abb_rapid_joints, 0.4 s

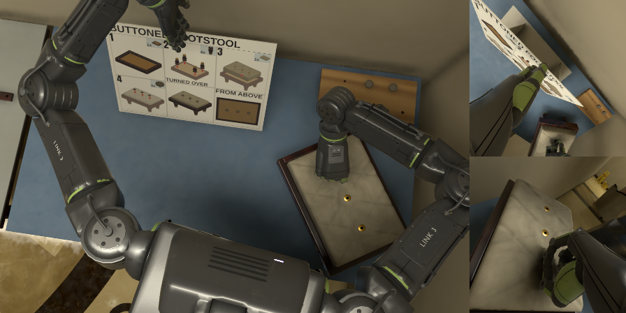R joints 87 30 -105 100 111 -102 -134, 346 -159 157, -1 -2 -100, -91 -41 1, 0, tips 18 39 105, 22 48 105, 7 44 68, -10 40 61, -21 40 55. L joints 78 49 -48 90 98 -102 137, 515 205 391, 13 -88 -45, 1 -46 89, 30, tips 55 -104 75, 27 -144 97, 4 -154 102, -18 -145 98, -40 -123 85. Torso joints 455. Base. Camera 113 21 1236, 17 6 -98, 31 -95 0
T_ROB_R: MoveAbsJ [86.6,29.7,-104.6,99.7,110.7,-101.6,-134.0], vmax, fine, tool0;
T_ROB_R: g_MoveTo 0.0;
T_ROB_R: Set_thumb [17.6,39.1,104.6];
T_ROB_R: Set_index [22.2,48.4,105.4];
T_ROB_R: Set_middle [6.5,43.9,67.8];
T_ROB_R: Set_ring [-9.7,40.1,60.5];
T_ROB_R: Set_little [-21.1,39.5,54.6];
T_ROB_L: MoveAbsJ [77.7,49.2,-47.9,89.5,97.8,-101.9,137.4], vmax, fine, tool0;
T_ROB_L: g_MoveTo 29.8;
T_ROB_L: Set_thumb [55.2,-103.8,74.8];
T_ROB_L: Set_index [27.1,-143.7,96.6];
T_ROB_L: Set_middle [3.8,-153.6,102.0];
T_ROB_L: Set_ring [-17.6,-144.6,98.0];
T_ROB_L: Set_little [-39.5,-123.1,84.8];
Set_torso [455.1];
Set_base [0.0,0.0,0.0];

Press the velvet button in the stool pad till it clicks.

T_ROB_R: MoveAbsJ [86.0,29.7,-104.9,99.6,110.1,-101.0,-134.2], vmax, fine, tool0;
T_ROB_R: Set_thumb [18.9,47.0,101.7];
T_ROB_R: Set_index [21.0,43.1,102.8];
T_ROB_R: Set_middle [6.6,45.0,63.0];
T_ROB_R: Set_ring [-9.6,41.8,56.0];
T_ROB_R: Set_little [-21.5,41.7,51.1];
T_ROB_L: MoveAbsJ [77.8,49.2,-47.9,89.4,97.8,-101.9,137.3], vmax, fine, tool0;
T_ROB_L: g_MoveTo 29.9;
T_ROB_L: Set_thumb [55.4,-104.2,75.1];
T_ROB_L: Set_index [27.0,-143.8,96.6];
T_ROB_L: Set_middle [3.9,-153.5,102.1];
T_ROB_L: Set_ring [-17.8,-144.5,98.0];
Set_base [-0.2,0.0,0.0];
